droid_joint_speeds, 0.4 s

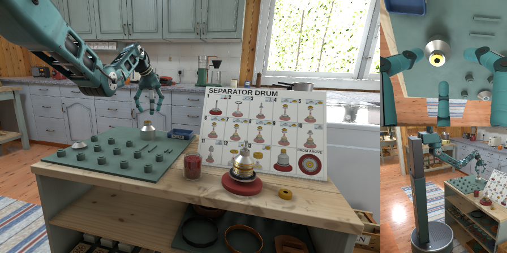R joints -14 50 67 -21 -82 -151, 667 87 152, 0 0 -100, -94 33 0, 68, tips 0 -42 152, 37 21 152, -36 21 152. Torso joints 628. Base. Camera -102 -421 340, 89 37 -28, 39 -92 3

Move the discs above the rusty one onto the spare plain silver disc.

[0.30, -0.25, 0.71, -0.01, -0.42, -0.14, 0.54, 0.000, 0.000, 0.000, 0.000, 0.000, 0.000, 0.000, 0.000, 0.000, 0.000, 0.000, 0.000, 0.000]
